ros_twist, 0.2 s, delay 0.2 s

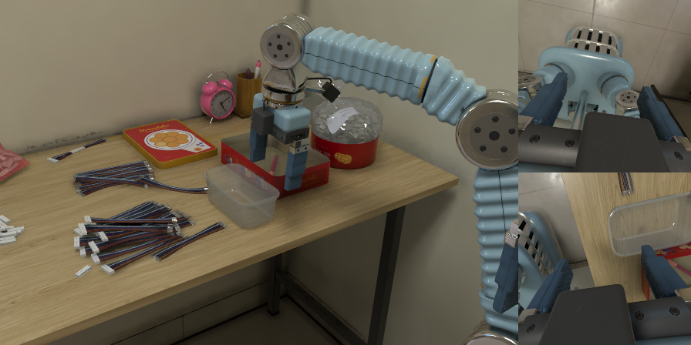R 226 -592 132, 0 -9 -100, 0 -100 9, 92. L 308 -58 223, 0 0 -100, 0 -100 0, 94. Camera 749 100 566, -52 -73 -46, -82 57 3

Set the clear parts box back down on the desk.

right_twist: {linear: {x: -0.009, y: 0.028, z: 0.020}, angular: {x: 0.00, y: 0.00, z: 0.00}}
right_gripper: {position: 0.094}
left_twist: {linear: {x: 0.000, y: 0.000, z: 0.000}, angular: {x: 0.00, y: 0.00, z: 0.00}}
left_gripper: {position: 0.094}
